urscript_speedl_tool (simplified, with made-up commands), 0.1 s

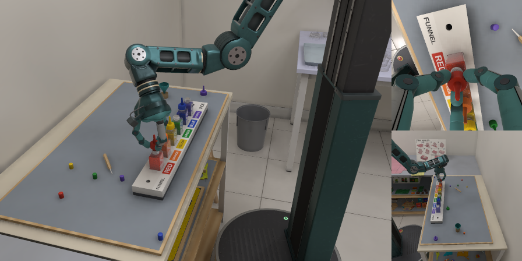R -120 578 840, -1 100 0, -54 0 84, 21, tips 0 -18 152, 17 10 152, -17 10 152. Base. Camera 706, 0 54 84, 100 1 0

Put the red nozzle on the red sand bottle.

speedl(in_tool([-0.002, 0.002, 0.031, 0.07, 0.05, 0.00]), a=5)
rq_move(244)
set_thumb([0.000, 0.000, 0.000])
set_index([0.000, 0.000, 0.000])
set_middle([0.000, 0.000, 0.000])
set_base([0.000, 0.000, 0.00])
